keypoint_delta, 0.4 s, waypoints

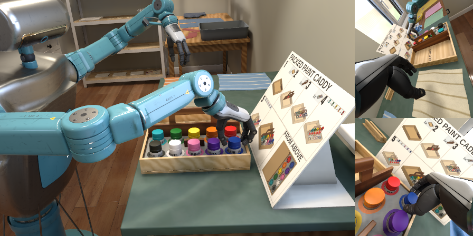R 130 442 768, 1 99 12, 99 -2 11, 38, tips 16 18 124, 22 71 126, 4 73 126. L -21 314 1200, 0 100 0, -55 0 84, 54, tips 15 -12 124, 22 -81 126, 4 -81 126. Base. Camera 518, -3 42 90, 100 7 0

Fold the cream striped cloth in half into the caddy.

R500473500495500499504500500t500501500i500503500m500500500 L500500500498500504502500496t500500500i500501500m500500500
